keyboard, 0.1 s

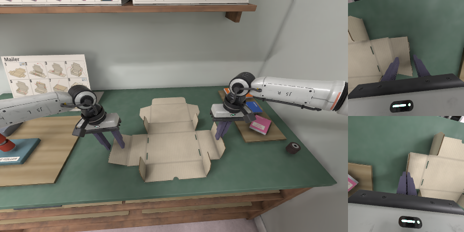R 196 483 373, -5 100 0, -100 -5 -8, 2. L -251 505 340, 9 100 1, -99 9 -8, 50. Base. Camera 540, 0 69 72, 100 0 0

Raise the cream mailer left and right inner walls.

R> x2 L> d6 w1
